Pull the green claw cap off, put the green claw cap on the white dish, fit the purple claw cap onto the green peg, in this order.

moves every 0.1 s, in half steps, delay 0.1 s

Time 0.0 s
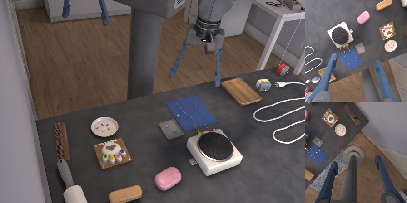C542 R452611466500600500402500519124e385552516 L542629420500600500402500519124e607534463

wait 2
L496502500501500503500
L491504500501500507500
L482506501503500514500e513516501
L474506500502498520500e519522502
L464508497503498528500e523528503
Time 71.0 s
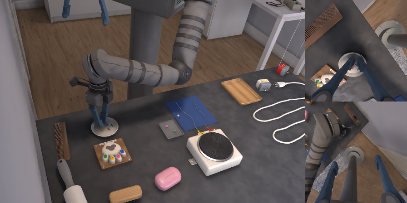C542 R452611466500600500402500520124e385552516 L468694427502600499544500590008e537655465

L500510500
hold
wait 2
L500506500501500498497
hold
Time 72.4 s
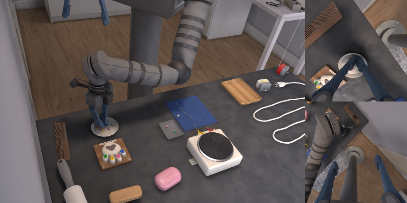C542 R452611466500600500402500520124e385552516 L468694427502600499544500590001e536655465

L502500501
hold
L500500500
hold
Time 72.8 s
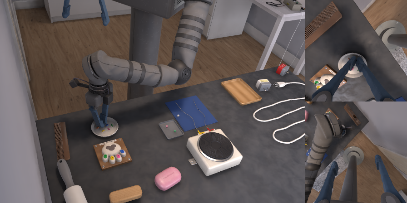C542 R452611466500600500402500520124e385552516 L468694427502600499544500590001e537655465

L500500500
hold
hold
L500496500500500500503
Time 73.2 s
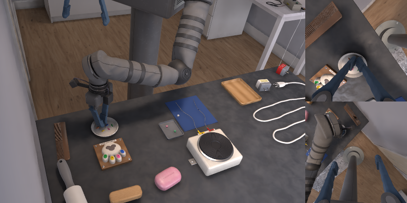C542 R452611466500600500402500520124e385552516 L468694427502600499544500590000e537655465

L500492500
hold
hold
hold
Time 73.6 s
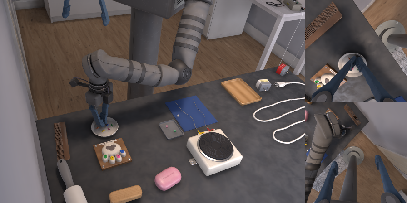C542 R452611466500600500402500520124e385552516 L468693427502600499544500590008e537655464

hold
hold
hold
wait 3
L502500501500486500500
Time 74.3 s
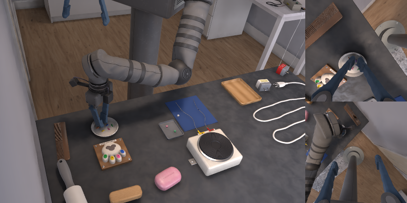C542 R452611466500600500402500520124e385552516 L468693427502600499544500590008e537655464

L504502502500476500500
L504504502500476500500
L502506501
L500508500
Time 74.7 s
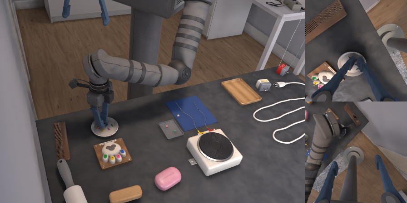C542 R452611466500600500402500520124e385552516 L469693427502600499533500594008e536655466

L500510500
L500508500
hold
hold
L502506501500500500497
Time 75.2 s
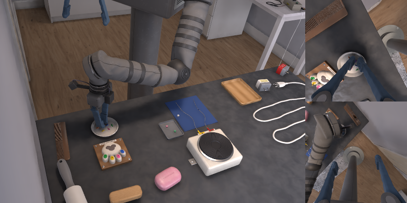C542 R452611466500600500402500520124e385552516 L469694427502600499533500595008e536656466

hold
hold
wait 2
L500506500
hold
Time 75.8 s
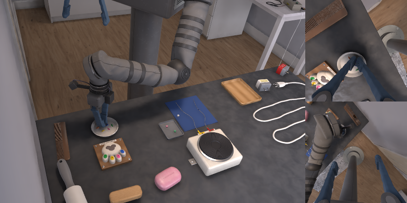C542 R452611466500600500402500520124e385552516 L469694427502600499533500595001e536656467

hold
hold
L500508500
L500504500
L500502500
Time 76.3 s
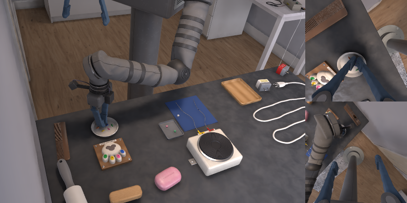C542 R452611466500600500402500520124e385552516 L468694427502600499533500595001e536656467

L502500501
hold
hold
hold
L501500498
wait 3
L500498500
hold
hold
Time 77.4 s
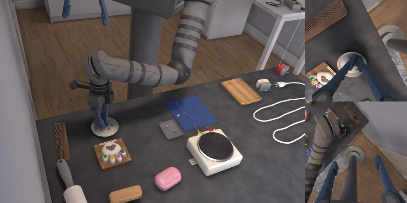C542 R452611466500600500402500520124e385552516 L469694427502600499533500595001e536656466

L500496500
L500496500
L500494500
hold
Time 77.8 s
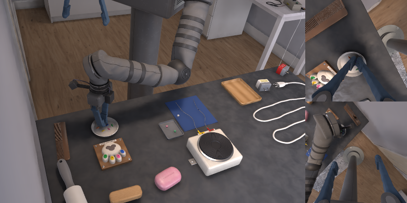C542 R452611466500600500402500520124e385552516 L469693427502600499533500595001e536656466

hold
hold
L500494500
L500488500
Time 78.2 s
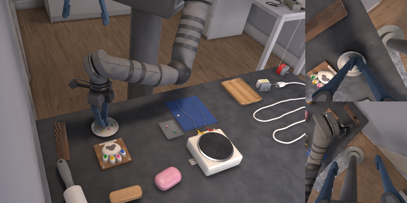C542 R452611466500600500402500520124e385552516 L469693427502600499533500595001e536655466

L501480498497508501500e511486479
L505478493497518501500
L517480481494530504500
L531484468493542506500
